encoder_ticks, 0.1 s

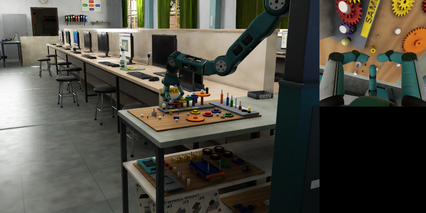R joints -32 35 66 -25 -69 -139, 563 250 857, 0 0 -100, -99 12 0, 24, tips 0 -20 136, 17 10 136, -18 10 136. Torso joints 700. Base. Camera -960 968 1241, 89 -38 -24, -40 -92 0
1684,2441,2801,1758,1259,469,24,0,-20,136,17,10,136,-18,10,136,700,0,0,2048

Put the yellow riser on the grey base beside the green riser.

1683,2441,2810,1759,1251,465,24,0,-20,136,18,10,136,-18,10,136,676,0,0,2048
